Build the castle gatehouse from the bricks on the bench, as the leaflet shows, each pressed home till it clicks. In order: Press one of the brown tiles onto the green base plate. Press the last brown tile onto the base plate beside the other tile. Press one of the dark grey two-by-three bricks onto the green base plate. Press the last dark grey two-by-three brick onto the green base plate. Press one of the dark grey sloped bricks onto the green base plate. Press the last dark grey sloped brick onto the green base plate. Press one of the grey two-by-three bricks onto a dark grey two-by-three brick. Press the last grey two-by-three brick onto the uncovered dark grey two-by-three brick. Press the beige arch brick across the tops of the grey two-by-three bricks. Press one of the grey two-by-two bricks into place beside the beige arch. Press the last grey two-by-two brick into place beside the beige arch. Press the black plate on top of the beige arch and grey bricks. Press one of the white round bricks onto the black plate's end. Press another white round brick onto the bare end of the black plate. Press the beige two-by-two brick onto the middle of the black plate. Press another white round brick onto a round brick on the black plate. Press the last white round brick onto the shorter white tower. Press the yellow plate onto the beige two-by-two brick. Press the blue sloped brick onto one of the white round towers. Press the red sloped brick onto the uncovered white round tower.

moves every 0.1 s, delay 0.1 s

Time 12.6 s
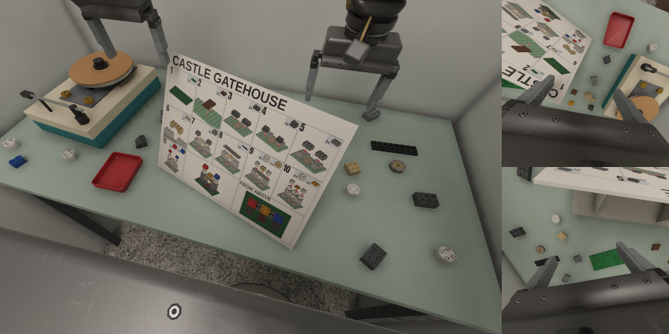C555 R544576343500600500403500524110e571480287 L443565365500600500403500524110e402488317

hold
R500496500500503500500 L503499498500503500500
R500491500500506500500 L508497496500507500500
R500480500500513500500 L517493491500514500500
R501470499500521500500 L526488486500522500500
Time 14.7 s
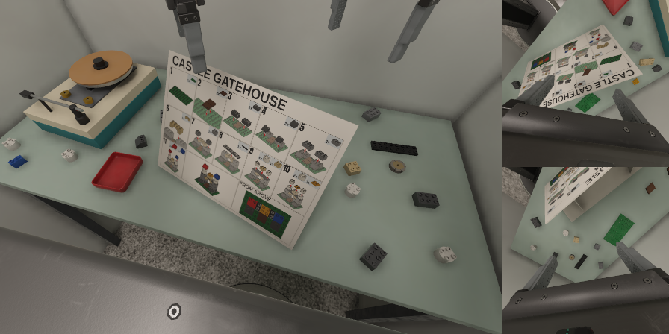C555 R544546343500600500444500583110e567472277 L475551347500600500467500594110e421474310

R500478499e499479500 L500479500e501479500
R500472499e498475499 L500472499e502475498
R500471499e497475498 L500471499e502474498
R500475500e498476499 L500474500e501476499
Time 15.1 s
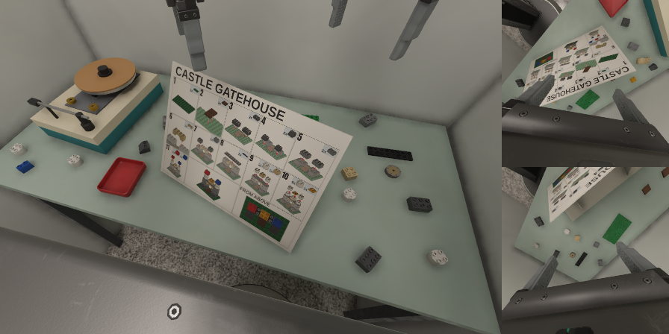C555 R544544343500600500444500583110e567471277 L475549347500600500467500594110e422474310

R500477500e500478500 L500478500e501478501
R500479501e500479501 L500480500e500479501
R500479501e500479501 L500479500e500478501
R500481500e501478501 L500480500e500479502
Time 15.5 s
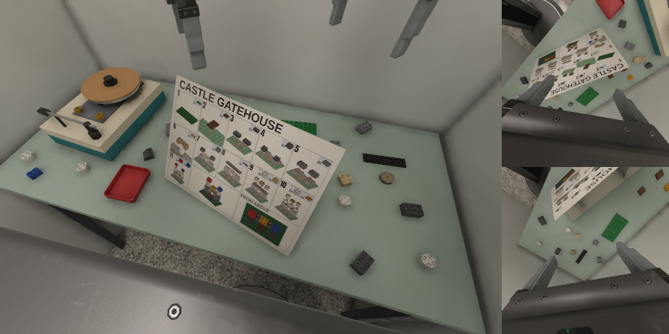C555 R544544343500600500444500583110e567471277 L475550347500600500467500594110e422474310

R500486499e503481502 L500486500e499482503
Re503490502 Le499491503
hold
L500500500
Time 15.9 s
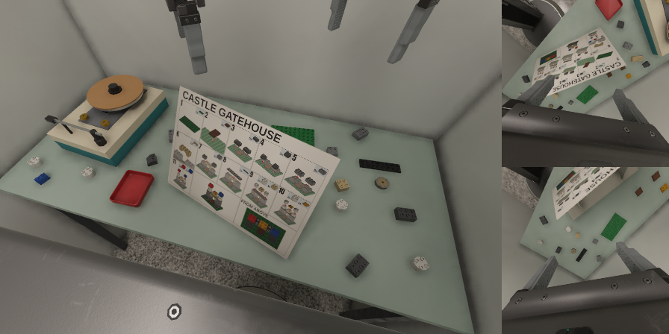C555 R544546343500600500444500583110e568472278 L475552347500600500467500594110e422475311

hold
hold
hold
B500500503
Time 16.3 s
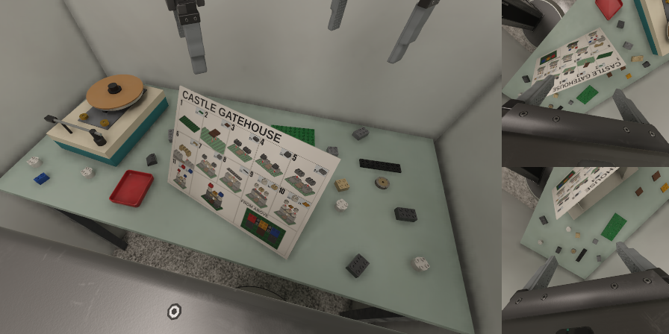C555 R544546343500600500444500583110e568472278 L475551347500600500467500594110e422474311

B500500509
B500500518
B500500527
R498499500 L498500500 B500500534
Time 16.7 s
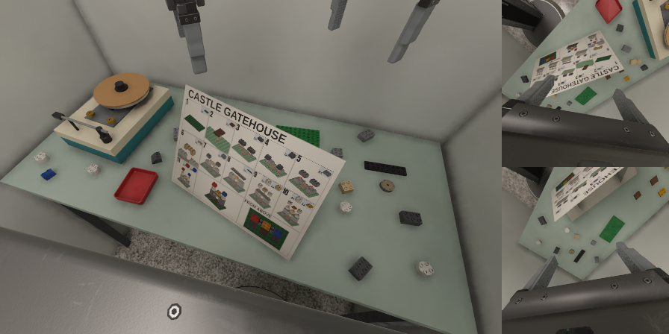C555 R544546343500600500444500583110e567472277 L475551347500600500467500594110e421474310

B500500541
L498500500 B500500548
R499500500 B500500554
B500500560
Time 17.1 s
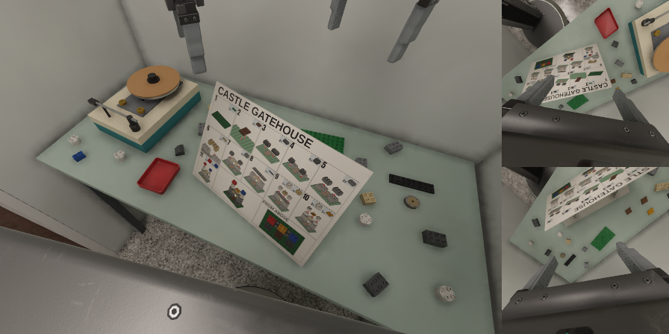C555 R544546344500600500444500583110e567472277 L475551347500600500467500594110e421474310

B500500566
L499499499 B500500571
B500500575
R499499499 B500500578
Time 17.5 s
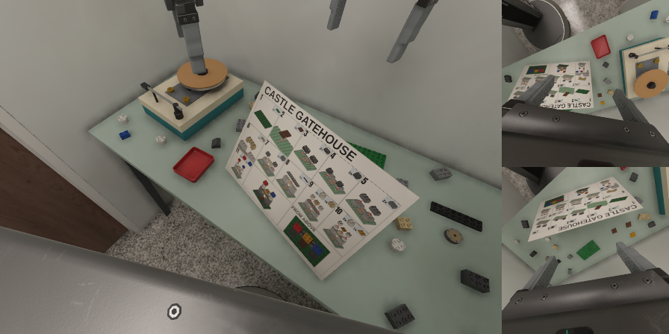C555 R544546344500600500444500583110e567472277 L475551347500600500467500594110e421474310

B500500581
B500500582
R500500500 L500500499 B500500585
B500500585
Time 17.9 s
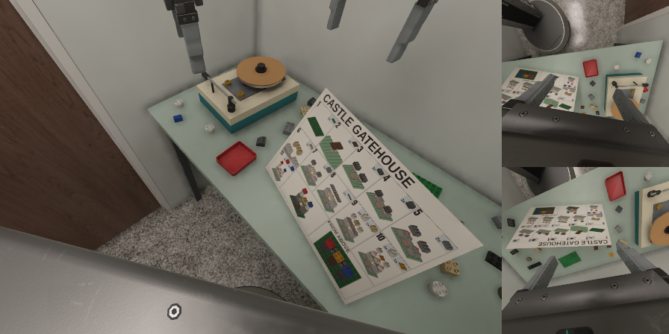C555 R543546343500600500444500583110e567472277 L475551347500600500467500594110e421474310

B500500585
B500500583
B500500582
B500500578
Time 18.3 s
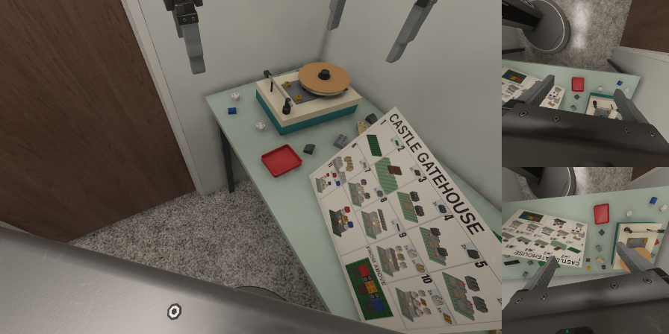C555 R543546344500600500444500583110e567472278 L475551347500600500467500594110e421474310

B500500574
B500500570
B500500565
B500500560
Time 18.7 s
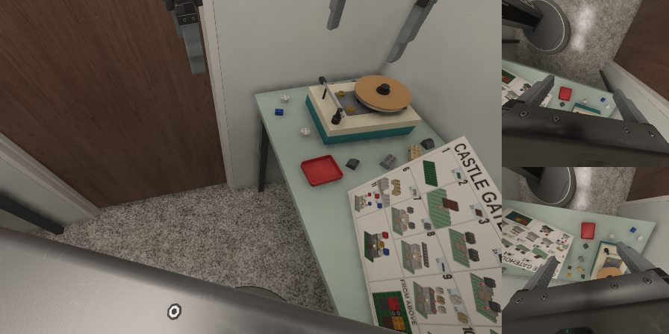C555 R543546344500600500444500583110e567472278 L475551347500600500467500594110e421474310

B500500554
B500500547
R502500499 L502499500 B500500541
B500500533
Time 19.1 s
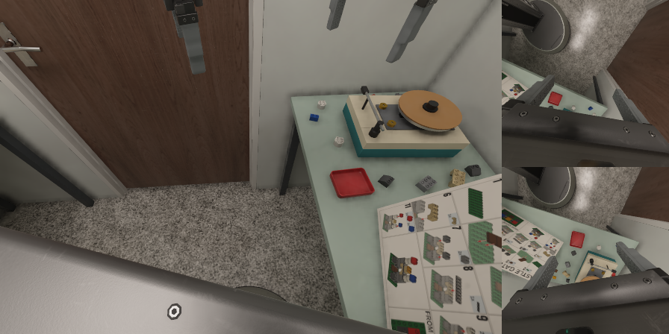C555 R544546344500600500444500583110e567472278 L475551347500600500467500594110e421474310

B500500524
B500500517
R502500499 L502500500 B500500510
B503500503
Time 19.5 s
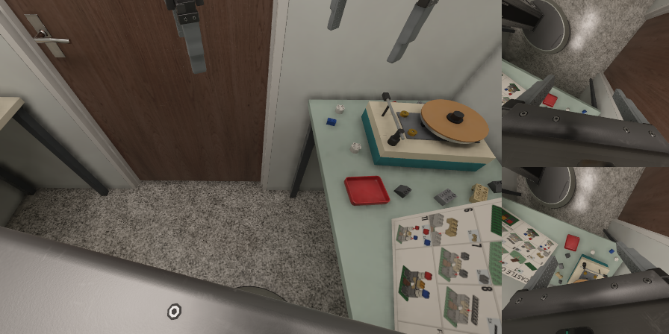C555 R544546343500600500444500583110e567472278 L475551347500600500467500594110e422474310

B511500500
R501500501 B523500499
B536500499
B547500500
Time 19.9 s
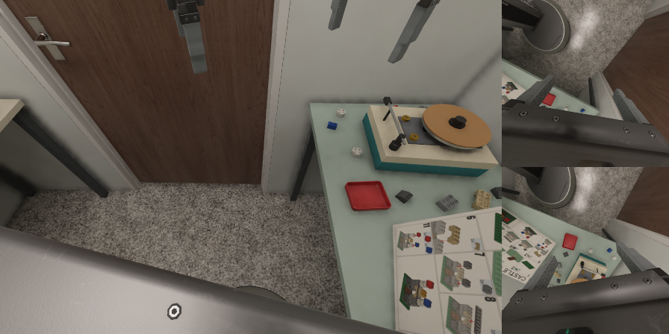C555 R544545344500600501444499583110e568472279 L475551347500600501467499594110e422474312

B555500500
B561500500
B564500500
B564500500
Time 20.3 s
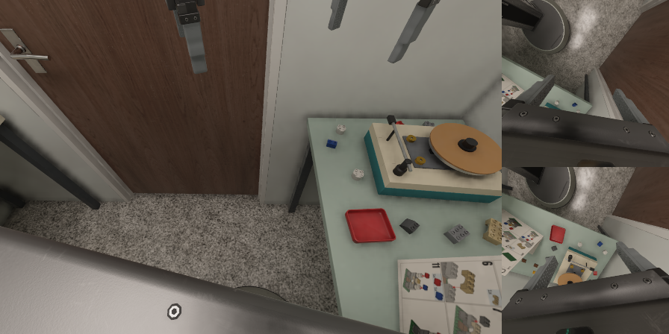C555 R544546343500600500444500583110e567472277 L475551347500600500467500594110e422474310

B564500500
B559500500
B551500501
B542500500
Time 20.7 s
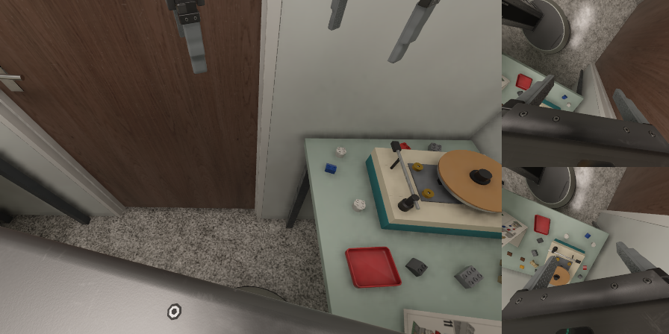C555 R544547343500600499444500583110e567472276 L475552347500600499467501594110e421474309

B533500500
B520500500
hold
B501500497
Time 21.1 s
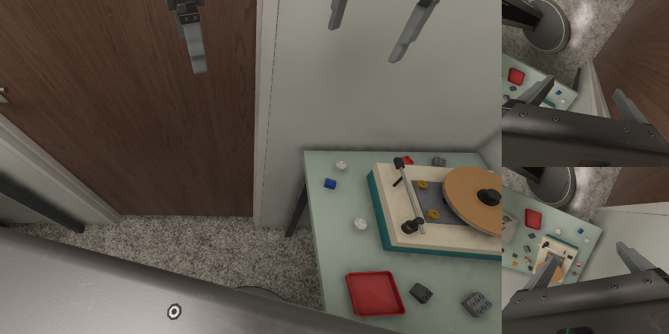C555 R544546343500600500444500583110e567472276 L475551347500600500467500594110e421474309

B500500491
B501500484
B502500478
B503500472
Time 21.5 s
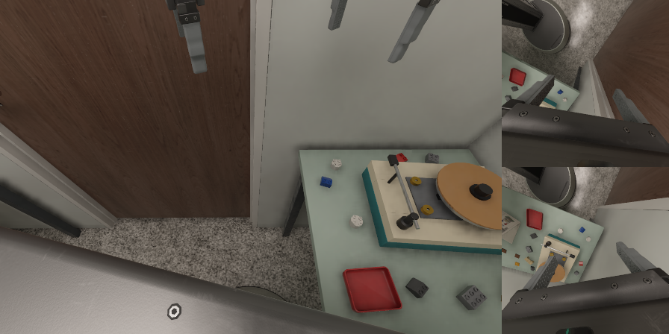C555 R544546343500600500444500583110e568472278 L475551347500600500467500594110e422474311

L502501501 B504500467
B505500462
R501499498 B505500456
B505500451
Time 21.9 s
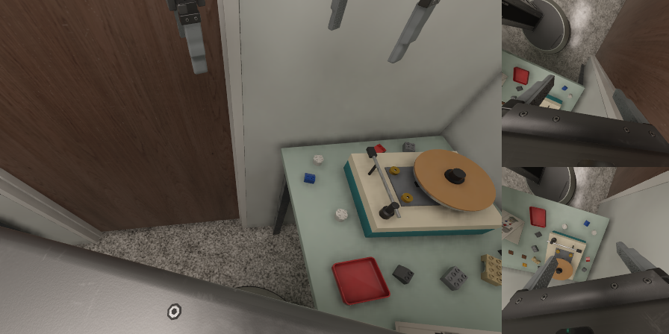C555 R544546343500600500444500583110e568472278 L475551347500600500467500594110e422474311

R502500500500501500500 B505500446
B506500441
B507500436
B508500433
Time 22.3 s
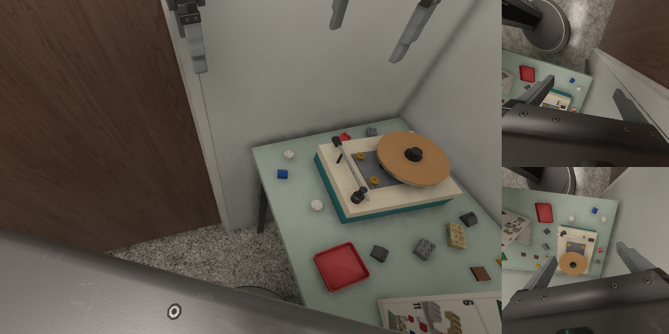C555 R544546343500600500445500584110e568472277 L475551347500600500467500594110e422474311

L501499500 B508500428
B508500425
R501500499 B508499423
L501500499 B509499419
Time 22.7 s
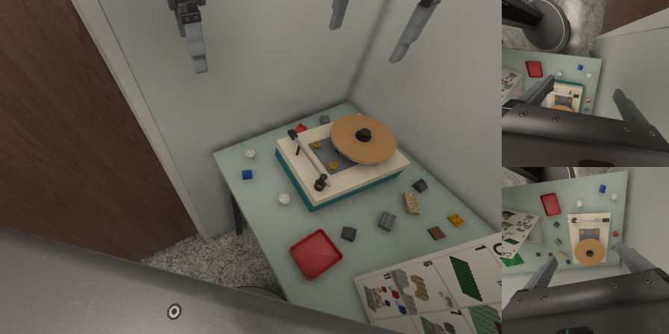C555 R544546343500600500445500584110e568472277 L476551347500600500467500594110e422474310

B509499418
L501500499 B509499416
B509499414
B509499413
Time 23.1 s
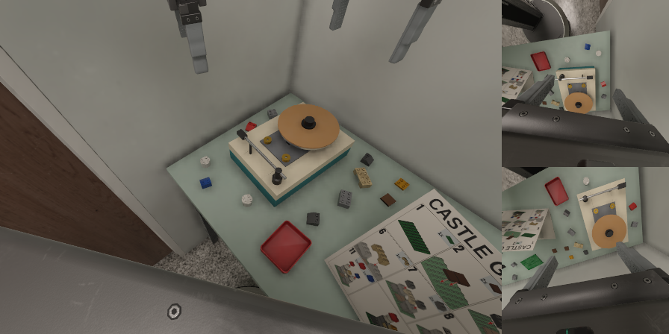C555 R544546343500600500445500584110e568472277 L476551347500600500467500594110e422474310

B510499412
B510499413
B509499415
B509499415
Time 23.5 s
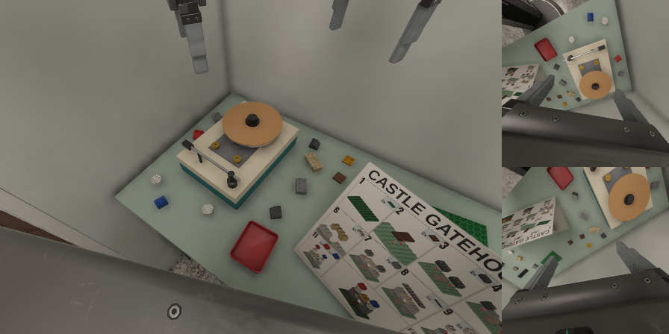C555 R544546343500600500445500584110e568472277 L476551347500600500467500594110e422474310

B509499415
B509499417
B509499420
B509499423
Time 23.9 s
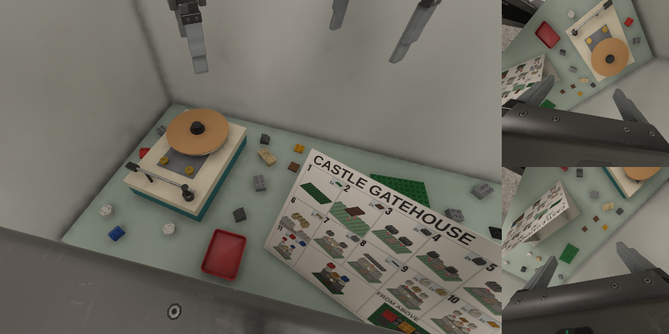C555 R544546343500600500445500584110e568472277 L476551347500600500467500594110e422474311

B508499426
B507499428
B507499432
B507499436
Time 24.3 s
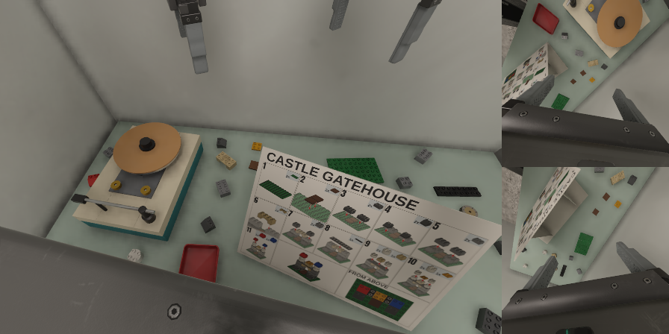C555 R544546343500600500445500584110e568472277 L476551347500600500467500594110e422474311

B507499439
B506499446
B505499449
B504499455
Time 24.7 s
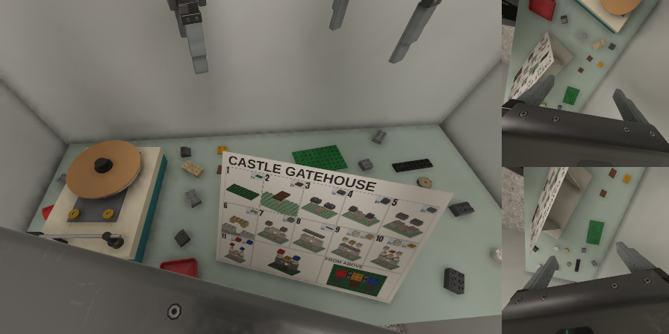C555 R544546343500600500445500584110e568472277 L476551347500600500467500594110e422474310

R499499499 L499499499 B504499459
L499499499 B504499465
R499500500 L499500500 B503500471
B502500477
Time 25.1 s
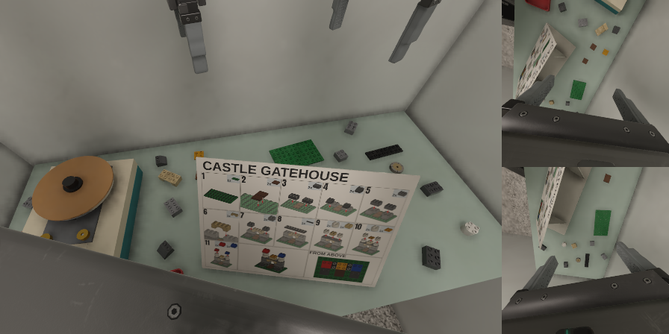C555 R544546343500600500445500584110e567472277 L475551347500600500467500594110e422474311

R498500500 B502500483
L498499499 B501500489
B500500495
hold
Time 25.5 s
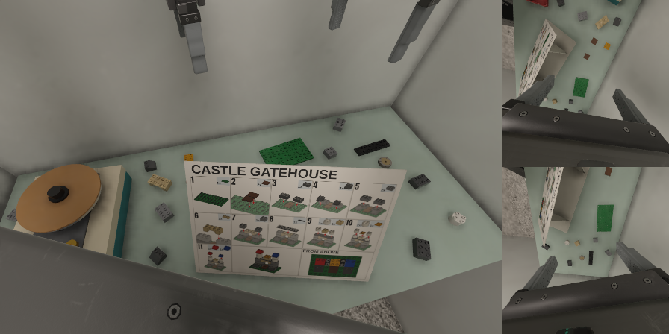C555 R544546343500600500445500584110e567472277 L475551347500600500467500594110e421474310

hold
hold
R500500500
R500500500500499500500
hold
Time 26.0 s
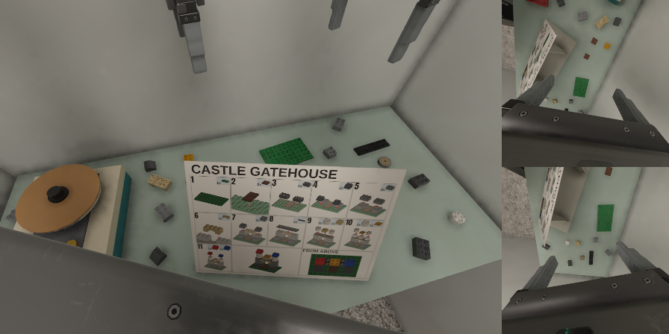C555 R544546343500600500445500584110e567472277 L475551347500600500467500594110e422474310

hold
R505502496500504500500 L498508500500501500500
R512504491500508500500 L496518500500502500491
R524508484500516500500e534501496 L492533500500503500500
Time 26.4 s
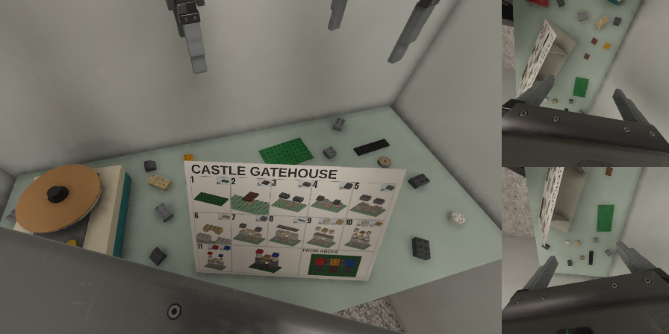C555 R545547342500600500447500585110e570471277 L475553347500600500467500595110e421476312

R533511478500522500500e547503494 L489546500500504500484
R540514473500526500500e557508494 L487556500500505500500
R541514471500527500500e557509489 L487559500500505500492
R540514471500527500500 L486560500500505500500
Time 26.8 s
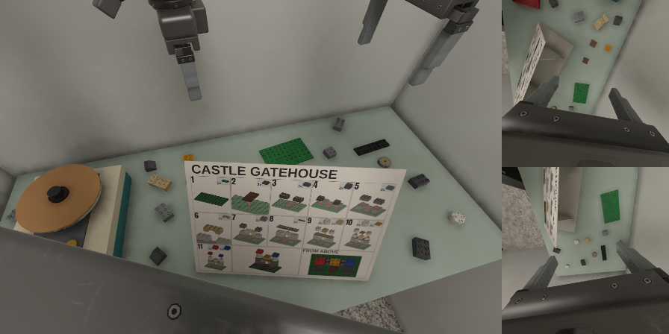C555 R558551334500600500474500597110e590474274 L470571347500600500473500596088e415485320

R538513473500526500500 L484561500500506500493e486540528
R529509479499520500500 L485560500500506500500e484548530
R519506486499514500500 L484560501500506500493e484552529
R509503493 L484561501500505500500e488547524
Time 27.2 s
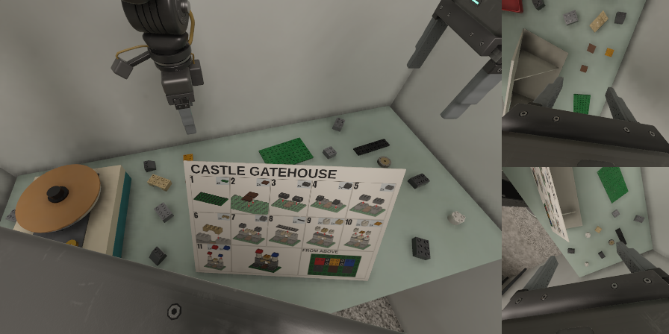C555 R570555324500600500505500600110e604476268 L465595347500600500480500598073e409502332

L484561501501505500493e490547520
L485561500501505500500e490547517
L485560499500506500493e487554515
L486559500500506500500
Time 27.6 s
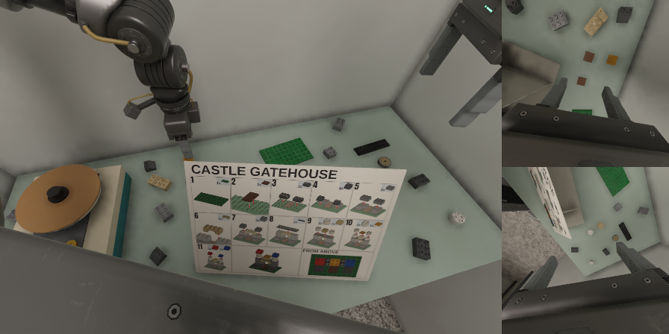C555 R572556323500600500509500600110e605477267 L459619348500600500487500599059e406522339

L486557500500505500497
L489549500501504500500e492541505
R500500500500501500500 L492539500e494534503
L496526500e498521502
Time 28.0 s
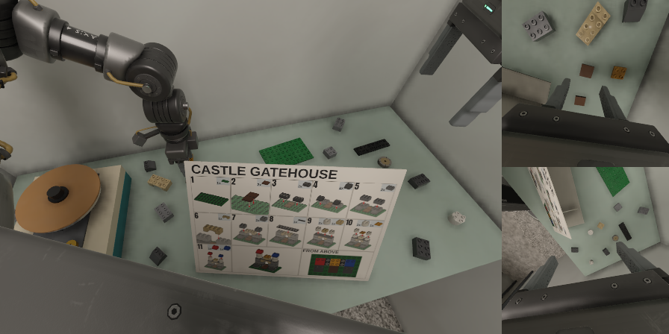C555 R572556323500600500509500600110e605477267 L454640348500600500494500600056e403538342

L499514500500501500500
hold
hold
L500500500
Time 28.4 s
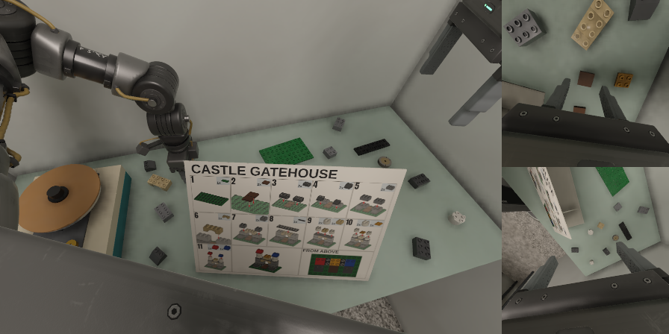C555 R572556323500600500509500600110e605477267 L453645348500600500495500600056e404541342

hold
hold
L500506500e498510500
L500513500e496519500
L499519500
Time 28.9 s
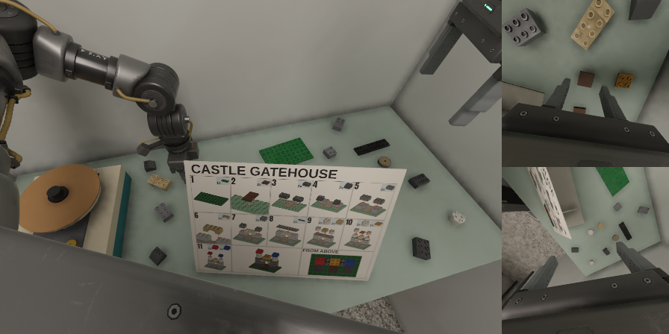C555 R572556323500600500509500600110e605477268 L453648348500600500495500600056e403545342

L499521501
L499517500
L500510500
hold
